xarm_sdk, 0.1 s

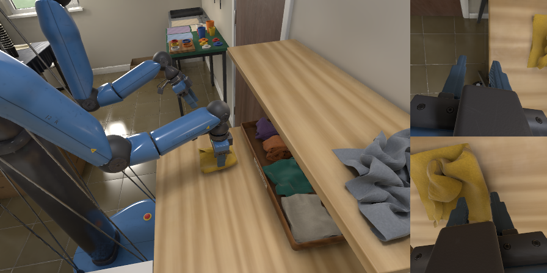R 502 -19 56, 0 7 -100, 7 -99 -7, 37. L 444 271 140, 46 -9 -88, -18 -98 0, 38. Base. Camera 417 -597 668, 5 76 -65, 99 -13 -8
right.set_servo_cartesian([502.5, -18.9, 56.5, -175.9, -0.1, 4.2])
right.set_gripper_position(332)
left.set_servo_cartesian([444.3, 271.0, 139.6, 179.7, -28.2, -10.0])
left.set_gripper_position(346)
base.move(0.0, 0.0, 0.0)

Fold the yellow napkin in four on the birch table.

right.set_servo_cartesian([500.6, -18.9, 47.2, -175.9, -0.1, 4.2])
left.set_servo_cartesian([444.2, 271.5, 139.7, 179.7, -28.2, -10.0])
base.move(0.1, 0.0, 0.0)
